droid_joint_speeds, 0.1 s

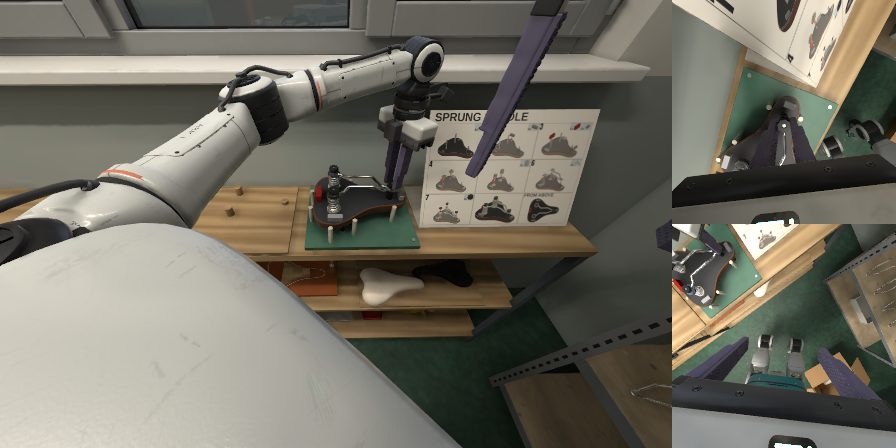R joints 138 8 -99 78 -43 98 -110, 372 10 352, 0 0 -100, 0 -100 0, 128. L joints 92 33 -82 62 87 -99 12, 589 265 124, 0 0 -100, -30 -95 0, 22. Torso joints 282. Base. Camera 130 53 471, 51 46 -73, 67 -75 0

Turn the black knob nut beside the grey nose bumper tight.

[0.00, 0.00, 0.00, 0.00, 0.00, 0.00, 0.00, 0.00, 0.00, 0.01, 0.01, 0.01, 0.00, 0.01, -0.03, 1.00, 0.000, 0.000, 0.000, 0.00]
